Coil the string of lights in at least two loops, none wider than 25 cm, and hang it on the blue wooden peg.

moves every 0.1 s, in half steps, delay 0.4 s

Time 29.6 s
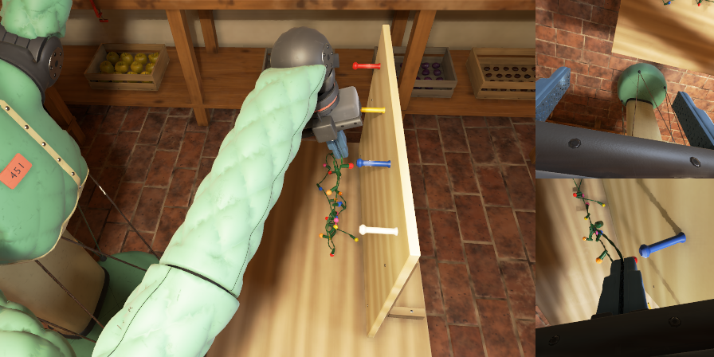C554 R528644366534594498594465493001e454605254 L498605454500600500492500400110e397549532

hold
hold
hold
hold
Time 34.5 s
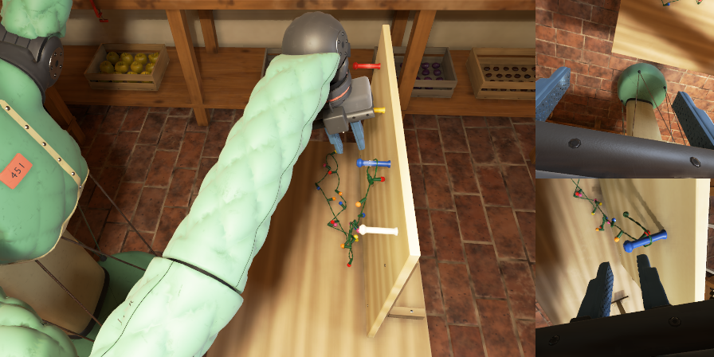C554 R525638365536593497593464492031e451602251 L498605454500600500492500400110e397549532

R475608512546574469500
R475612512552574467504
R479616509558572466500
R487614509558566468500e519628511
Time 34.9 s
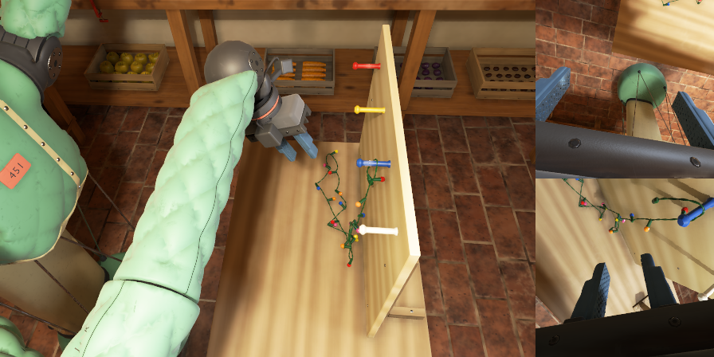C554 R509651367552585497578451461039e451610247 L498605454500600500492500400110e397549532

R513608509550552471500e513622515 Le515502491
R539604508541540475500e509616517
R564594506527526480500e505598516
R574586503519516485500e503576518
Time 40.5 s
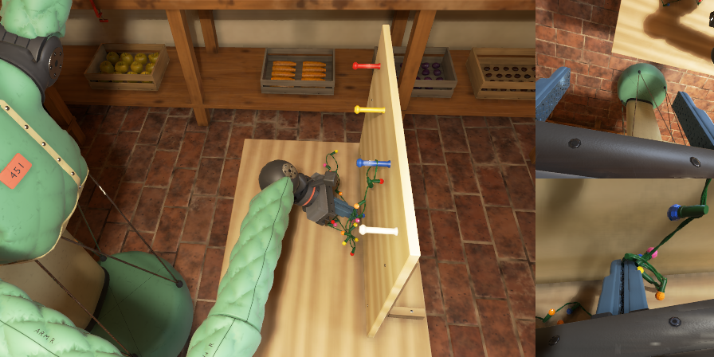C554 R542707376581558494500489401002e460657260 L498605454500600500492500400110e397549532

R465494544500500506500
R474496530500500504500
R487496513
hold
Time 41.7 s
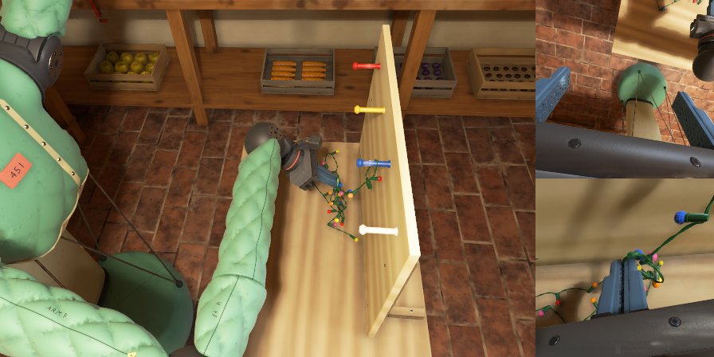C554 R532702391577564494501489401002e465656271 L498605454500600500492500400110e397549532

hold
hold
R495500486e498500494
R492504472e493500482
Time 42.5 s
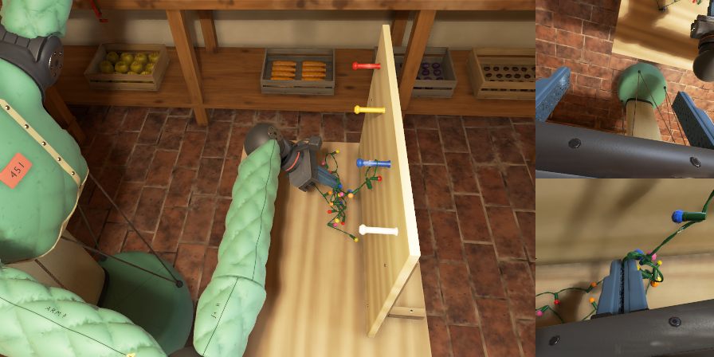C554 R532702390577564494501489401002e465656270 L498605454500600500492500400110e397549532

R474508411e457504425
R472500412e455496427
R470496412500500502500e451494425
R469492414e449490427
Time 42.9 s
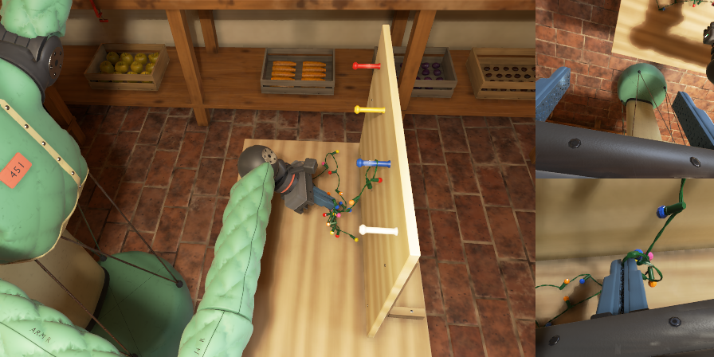C554 R528706373577564494502490401002e457656254 L498605454500600500492500400110e397549532

R469490418500500504500
R471490424500500504500
R478494441
R486494461500500502500
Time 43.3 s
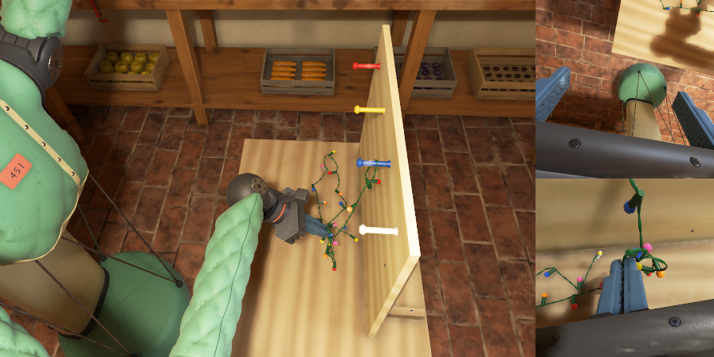C554 R522705355576565495502490401002e447655238 L498605454500600500492500400110e397549532

R491496481
hold
hold
hold
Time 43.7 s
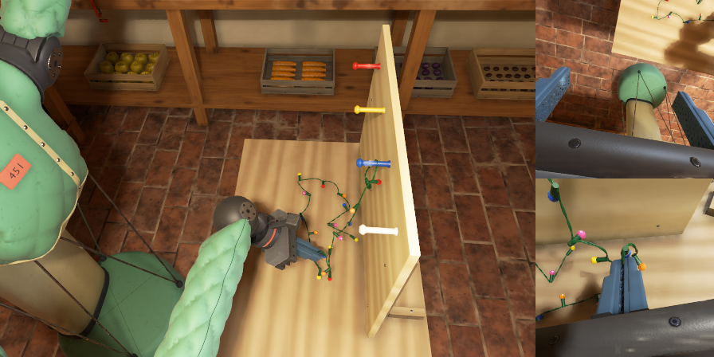C554 R518704343575566495502490401002e438653227 L498605454500600500492500400110e397549532

hold
hold
hold
hold
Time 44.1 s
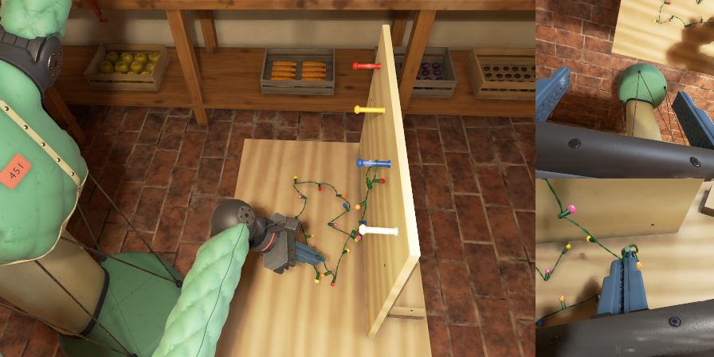C554 R517704342574567495502490401002e437653226 L498605454500600500492500400110e397549532

hold
hold
hold
hold
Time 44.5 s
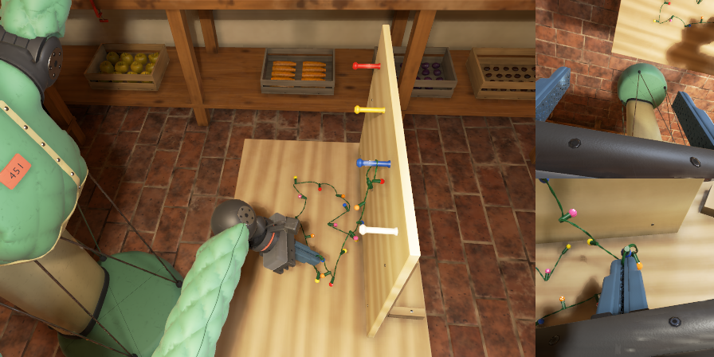C554 R517704342574567495502490401002e437653226 L498605454500600500492500400110e397549532

hold
hold
hold
R498498500
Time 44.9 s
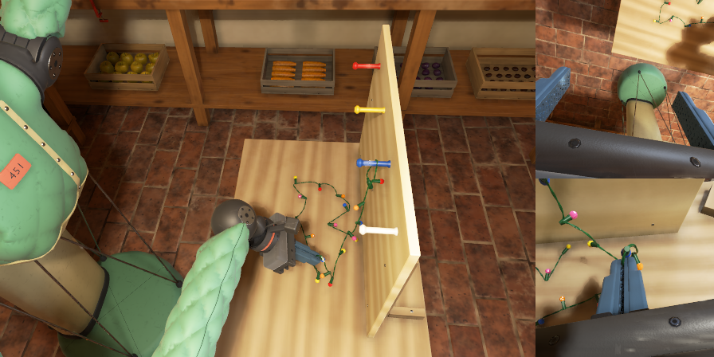C554 R517704342574567495502490401002e437653226 L498605454500600500492500400110e397549532

hold
hold
R498496498
hold
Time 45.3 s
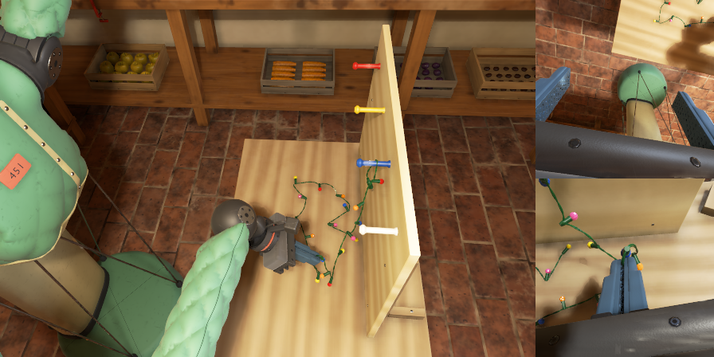C554 R517704342574567495502490401002e437653226 L498605454500600500492500400110e397549532

R498500498
R498514494500500502500e502504504
R497532490e500512504
R497560482500500504500e494524498
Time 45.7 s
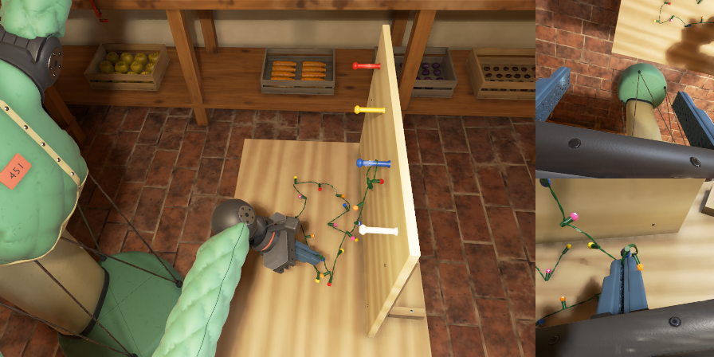C554 R518704342574567495502490401002e437653227 L498605454500600500492500400110e397549532

R497584476500500508500
R496590472502500508500
R496586472502500508500e486538495
R496578472500500508500e488530495
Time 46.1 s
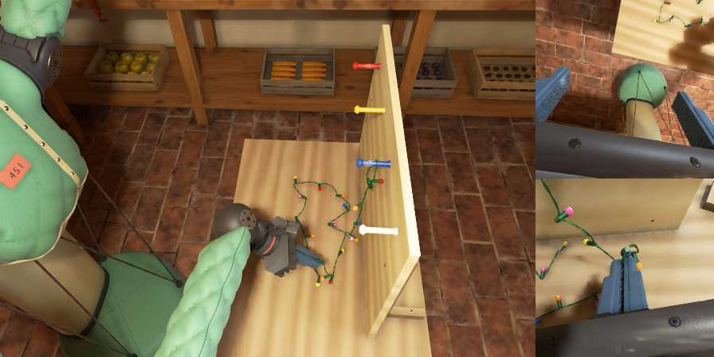C554 R517711341573568495502490401002e436655226 L498605454500600500492500400110e397549532

R498564474500500506500e490528499
R499548480500500504500e494520500
R497532486500500504500
R498514492
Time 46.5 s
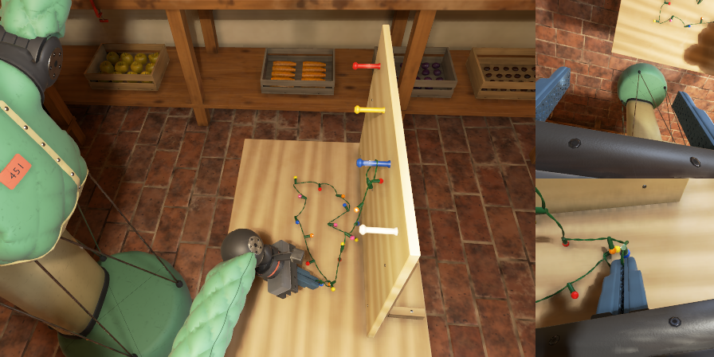C554 R517729336569572495503491400002e433663224 L498605454500600500492500400110e397549532

hold
hold
hold
R498498500500500500515
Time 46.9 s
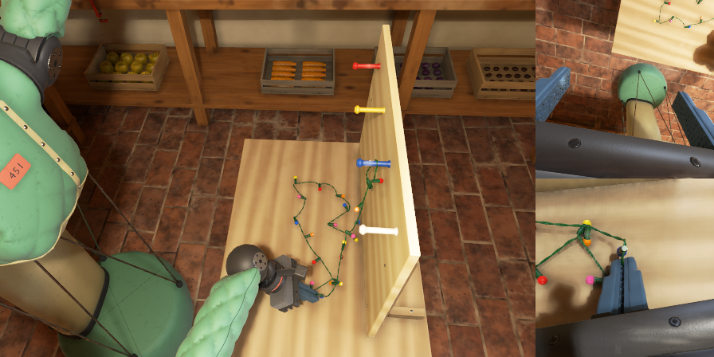C554 R517737332567574495503491400002e431665223 L498605454500600500492500400110e397549532

R498498500500500500508
hold
hold
hold
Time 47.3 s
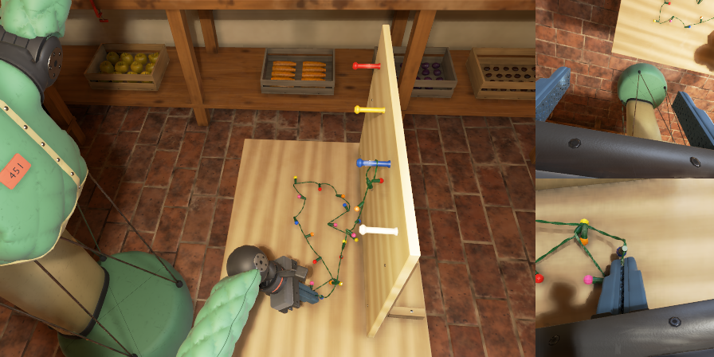C554 R517737332567574495503491400002e431665223 L498605454500600500492500400110e397549532

R498496498500500498497
hold
R498498498500500500506
hold
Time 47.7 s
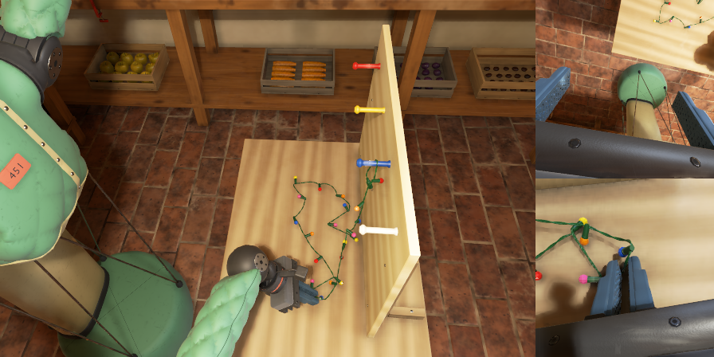C554 R517737333567574495503491400010e431665223 L498605454500600500492500400110e397549532

hold
hold
hold
R496496500500500500514
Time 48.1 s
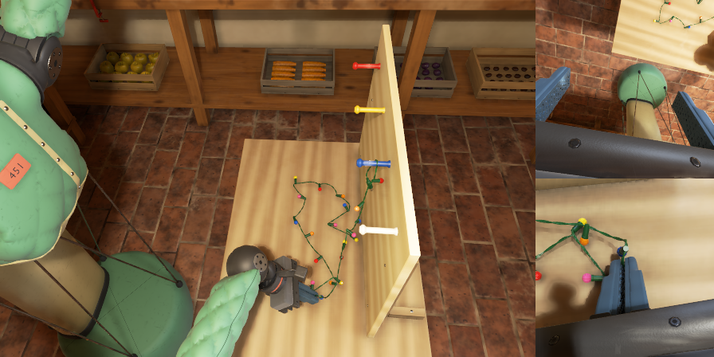C554 R517737332567574495503491400009e431665223 L498605454500600500492500400110e397549532

hold
hold
R500498498
R498498498500500500503
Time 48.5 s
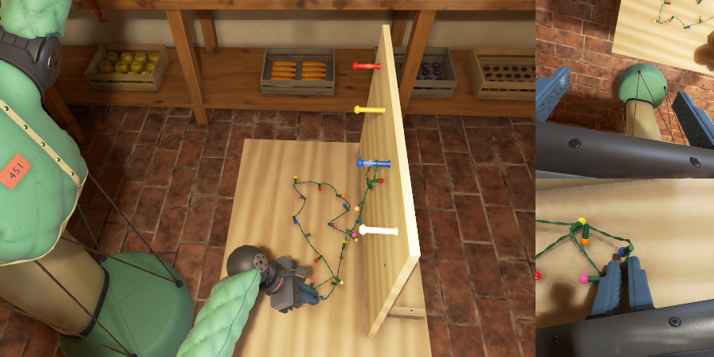C554 R517737332567574495503491400023e431665223 L498605454500600500492500400110e397549532

R496496498
R492490498
R482478499
R472468504
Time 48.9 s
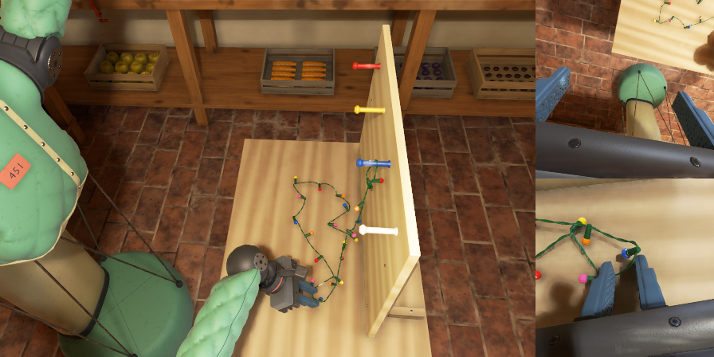C554 R517737333567574495503491400026e431665223 L498605454500600500492500400110e397549532

R465458510502500498500
R469454522502502496508
R489458543502502492500e530498528
R512468565501502488510e551506553
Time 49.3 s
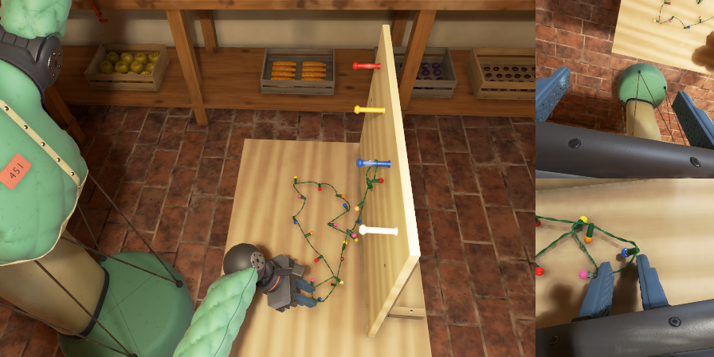C554 R514734333567574495503491400026e430664222 L498605454500600500492500400110e397549532

R527478578503504486500e560516568
R533482580503504484503e559522573
R526486565503504488500e546518559
R515490541502502492500
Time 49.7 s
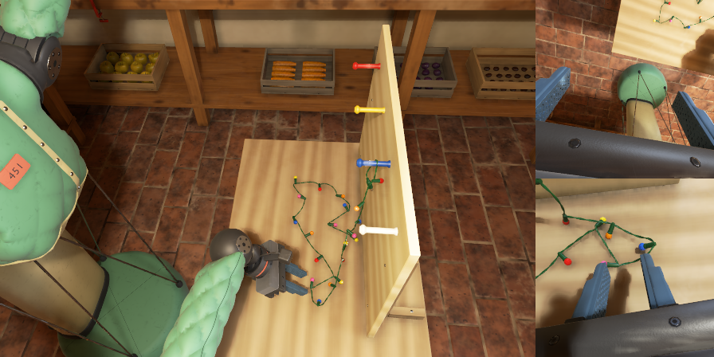C554 R512726341571571495501492400041e435663226 L498605454500600500492500400110e397549532

R505492516
R500496502
L496496496
hold
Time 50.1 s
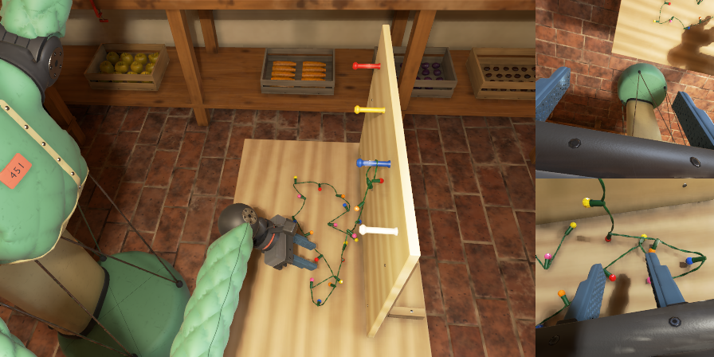C554 R518724355576565494498493400044e444666238 L499606454500600500492500400110e397549532

hold
hold
hold
hold
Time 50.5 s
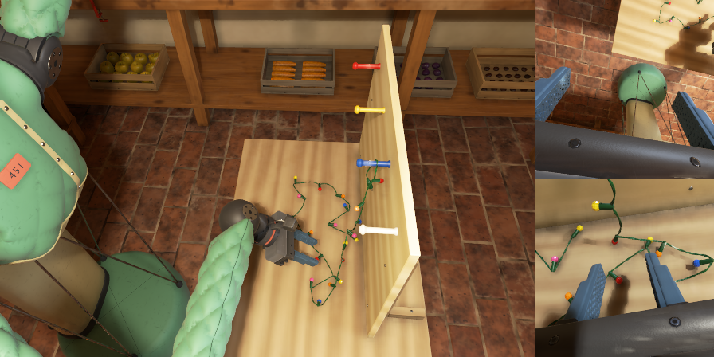C554 R518723355576564494498493400044e444667238 L498605454500600500492500400110e397549532

R498498496
hold
hold
hold
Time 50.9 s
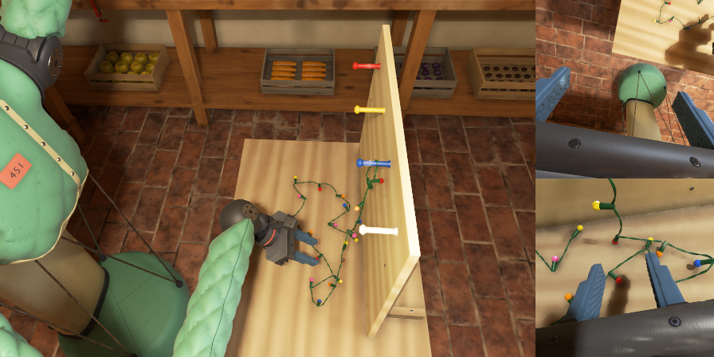C554 R518723355576564494498493400044e444667238 L498605454500600500492500400110e397549532

hold
hold
hold
hold
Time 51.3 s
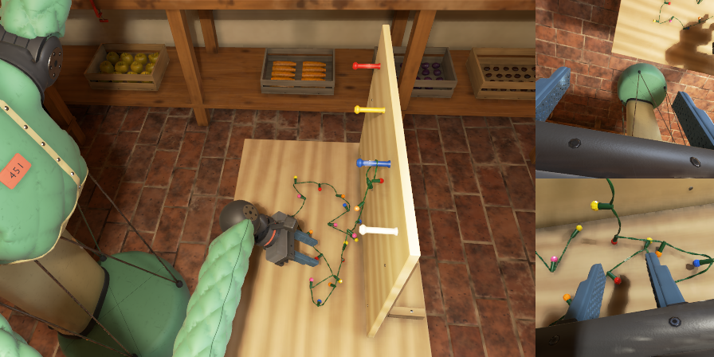C554 R518724355576564494498493400044e444667238 L498605454500600500492500400110e397549532

hold
hold
hold
hold
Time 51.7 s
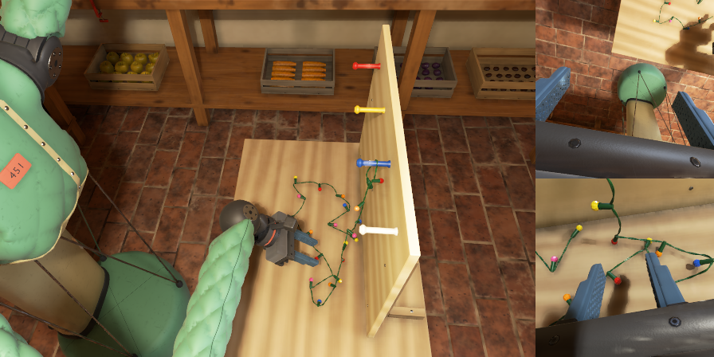C554 R518724355576564494498493400044e444667238 L498605454500600500492500400110e397549532

hold
hold
R508500498
R520504497500500500496
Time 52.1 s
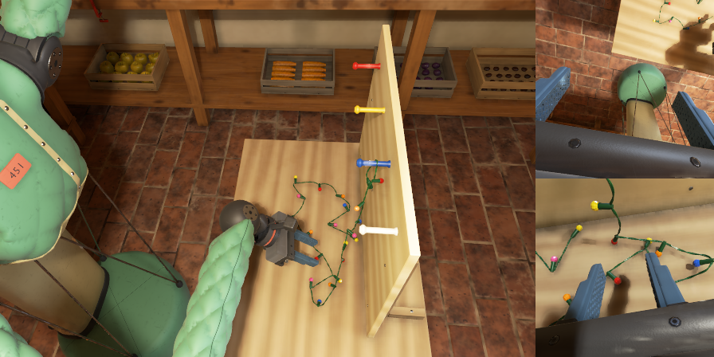C554 R518724355576564494498493400044e444667238 L498605454500600500492500400110e397549532

R538510496
R552514497500500498493
R560516496e515502521
R560516496
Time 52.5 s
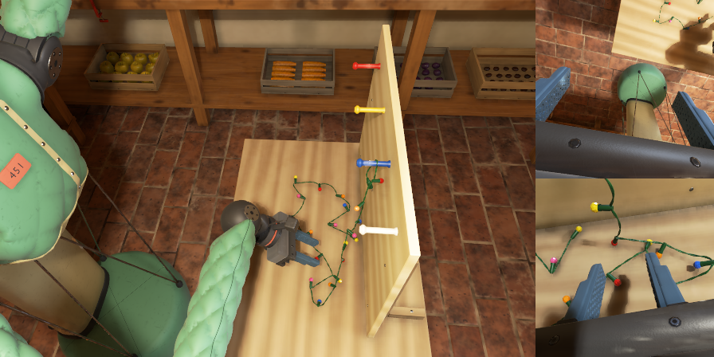C554 R520724355576564494498493400044e444667239 L498605454500600500492500400110e397549532

R548510495
R530508494
R514500497
hold
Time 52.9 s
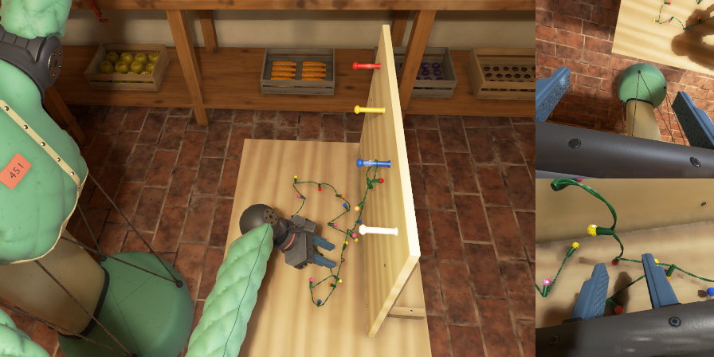C554 R532728354577564494498493400037e447667242 L498605454500600500492500400110e397549532

hold
hold
R498498498500500500463
hold
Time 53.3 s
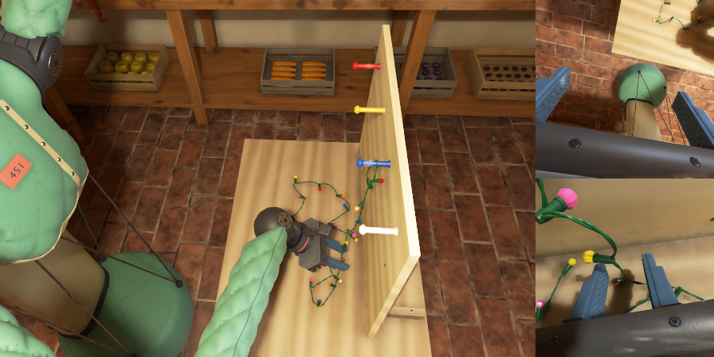C554 R537729354577564494498493400037e447668243 L498605454500600500492500400110e397549532

hold
hold
hold
hold
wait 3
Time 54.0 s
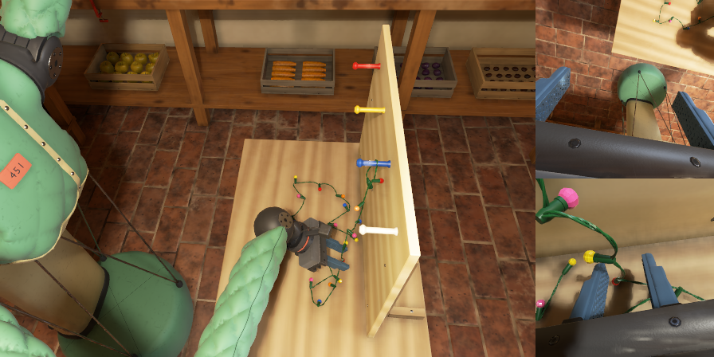C554 R537729354577564494498493400032e447668243 L498605454500600500492500400110e397549532

hold
hold
R488490505498498498500
R479480513496496496500
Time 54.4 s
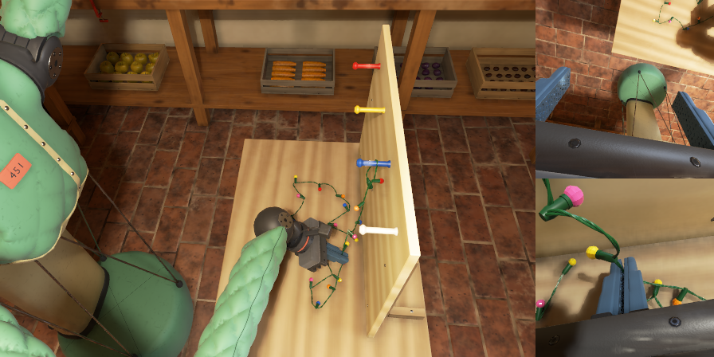C554 R537729354577564494498493400002e447668243 L498605454500600500492500400110e397549532

R464466526490492493500
R452454537483488491500e521474521
R443438550476482494500
R445424553470478498500
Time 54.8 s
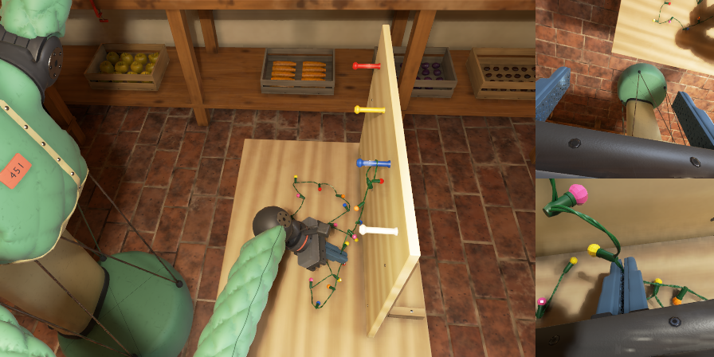C554 R535728355578563494499492400002e448668243 L498605454500600500492500400110e397549532

R451414557464474504500
R459406557463470510500e541408550
R467400550461470514500e537398548
R470398540461470516500e526394538 Le517500491
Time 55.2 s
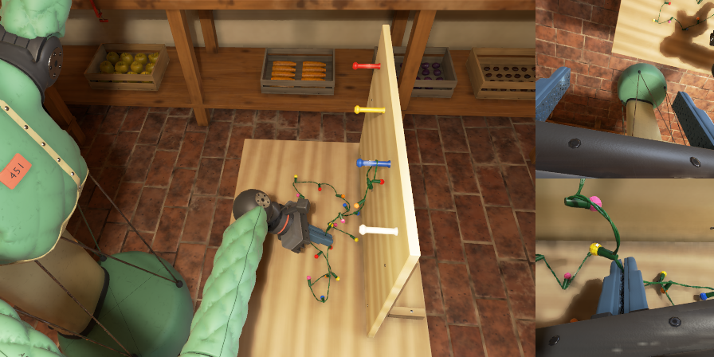C554 R524716365581558494511476404002e453660247 L498605454500600500492500400110e397549532

R476394528465468516500e514396525
R481388515467468518500e503394514
R484386503469470518500e494402506
R488386497471470520500e488408503
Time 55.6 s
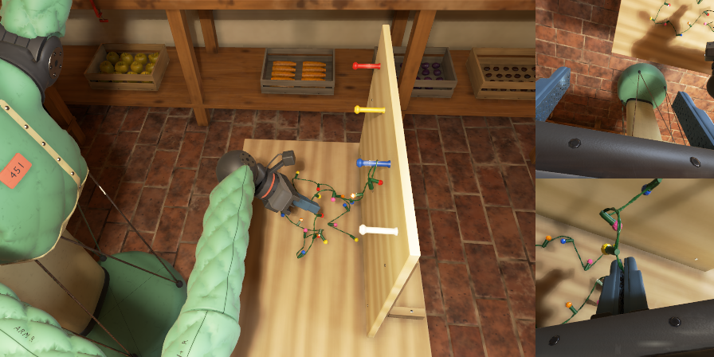C554 R518697375577564494533453418002e459639256 L498605454500600500492500400110e397549532

R493384488471468522500e479408491
R499390482471466524500
R508392471472462526500
R516402463474460530500
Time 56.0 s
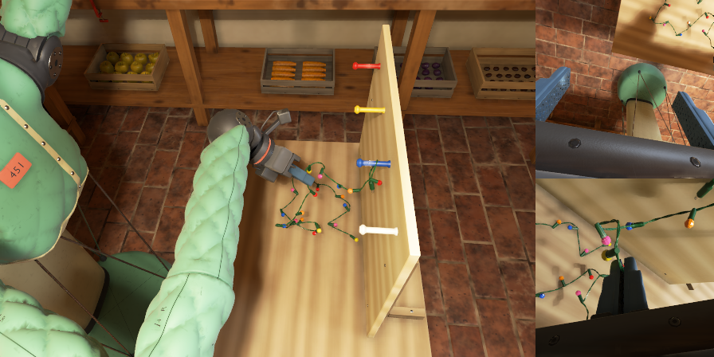C554 R515674377569572495556442441002e458617257 L498605454500600500492500400110e397548532

R528418460478462531500
R538436462482466531500
R542460467490476527500
R542476473493484522500
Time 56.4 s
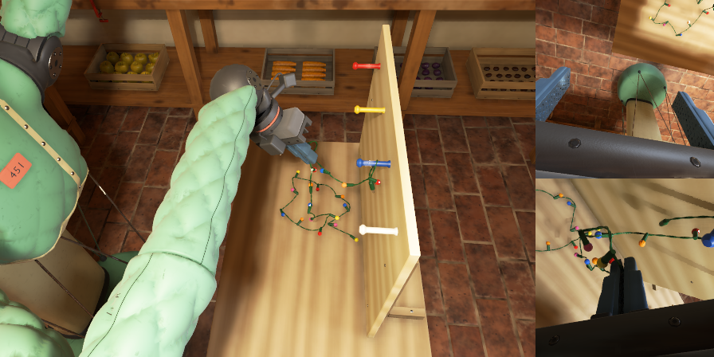C554 R516653372556583496578446470002e452601253 L498605454500600500492500400110e397549532

R533490482497490516500
R523494489499494510500
R510496493
hold
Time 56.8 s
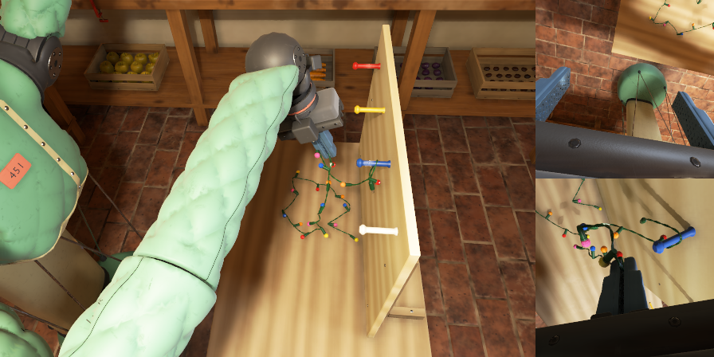C554 R525644366539592498592461490002e451599252 L498605454500600500492500400110e397549532

hold
hold
hold
hold
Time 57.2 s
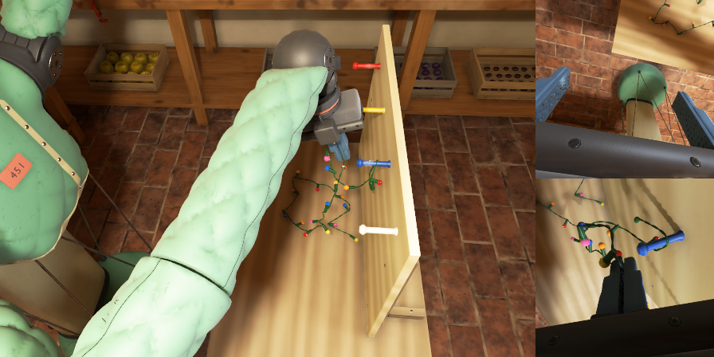C554 R528644365535594498594465493002e451599253 L498605454500600500492500400110e397549532

R498498498
hold
hold
hold
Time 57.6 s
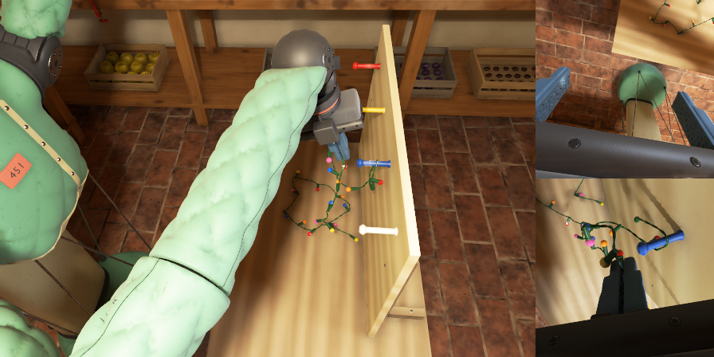C554 R528644365535594498593465493002e451599253 L498605454500600500492500400110e397549532

hold
hold
hold
hold
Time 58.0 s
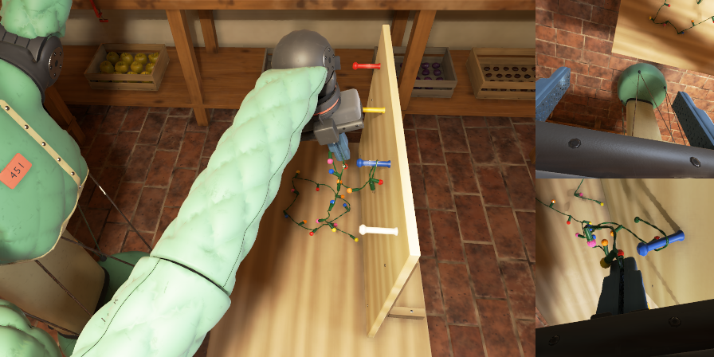C554 R528644365535594498593465493002e451599253 L498605454500600500492500400110e397549532

hold
hold
hold
hold
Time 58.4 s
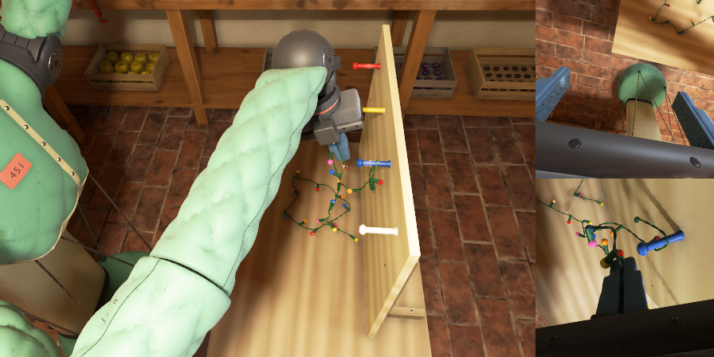C554 R528644365535594498593465493002e451599253 L498605454500600500492500400110e397549532

hold
hold
hold
hold
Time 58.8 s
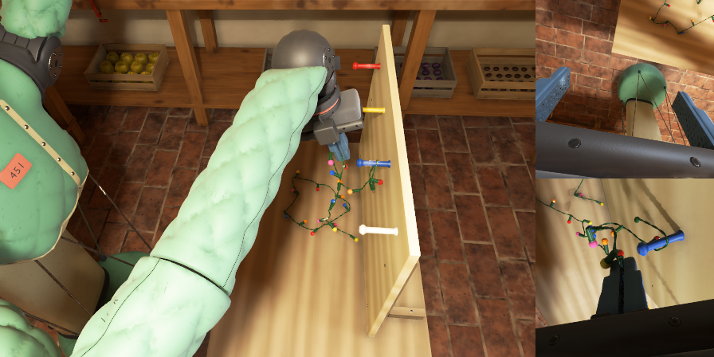C554 R528644365535594498593465493002e451599253 L498605454500600500492500400110e397549532

R501498490500500502500
R509498483
R521496481500500502500
R531496480500500504500e511506515
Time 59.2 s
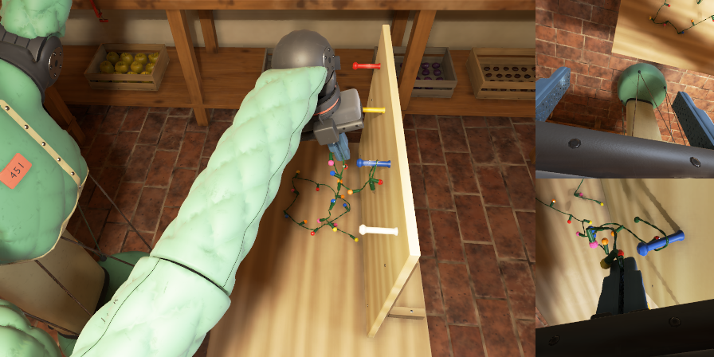C554 R528644365535594498593465493002e451599253 L498605454500600500492500400110e397549532

R537498486500500508500
R540498492501500510500
R536502500501500512500
R530504502501500512500
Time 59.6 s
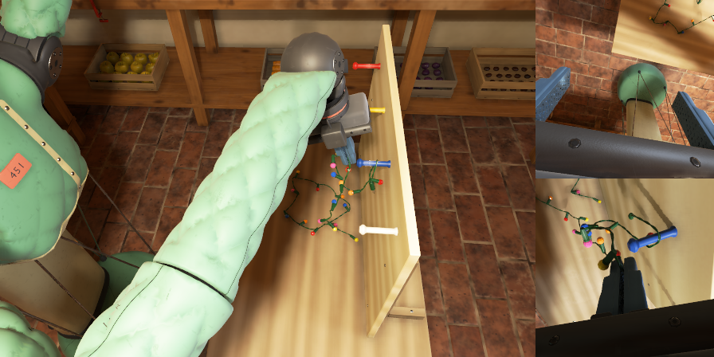C554 R533644361533595498594467493002e452600253 L498605454500600500492500400110e397549532

R518504503501500510500
R506502502500500506500
hold
hold
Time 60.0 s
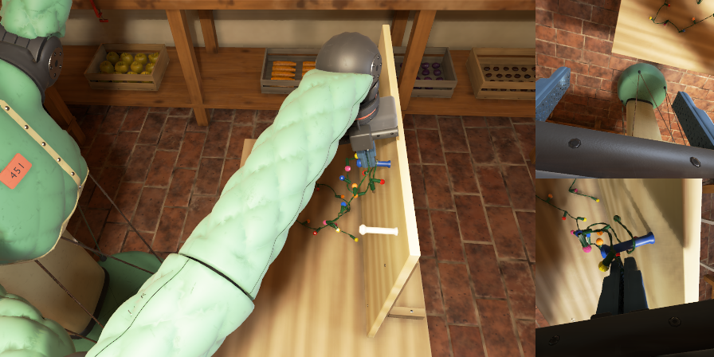C554 R540645361525597498596475493002e454601257 L498605454500600500492500400110e397549532

hold
hold
hold
hold
